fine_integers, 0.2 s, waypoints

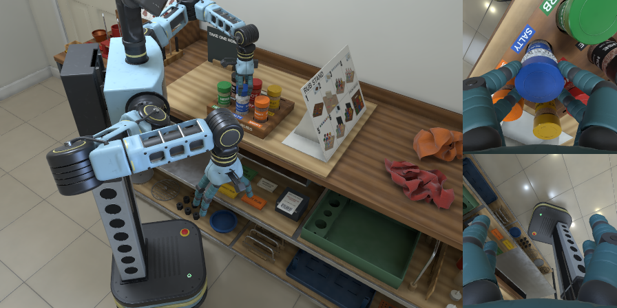R 242 -421 253, 0 0 -100, -95 -31 0, 112, tips 19 -66 131, 19 66 131, -19 66 131, -19 -66 131. L 423 197 167, 0 1 -100, 8 100 1, 38, tips 19 27 130, 19 -28 130, -19 -28 131, -19 27 130. Base. Camera 138 -1035 966, 14 73 -67, 98 -18 2
24198,-42133,25296,-25441,18395,10,11170,1858,-6595,13112,1857,6586,13115,-1857,6578,13118,-1857,-6579,13117,42258,19719,16695,-1243,-31360,-155,3845,1918,2689,12992,1857,-2776,13032,-1857,-2820,13056,-1857,2744,13026,0,0,0

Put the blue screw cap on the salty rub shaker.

24192,-42126,25300,-25454,18405,12,11170,1858,-6583,13117,1857,6567,13123,-1857,6567,13123,-1857,-6567,13123,42140,19644,16055,-1245,-31359,-162,2334,1814,62,12068,2057,1409,10837,-1657,1470,10759,-1657,-1368,10924,-1,-6,1
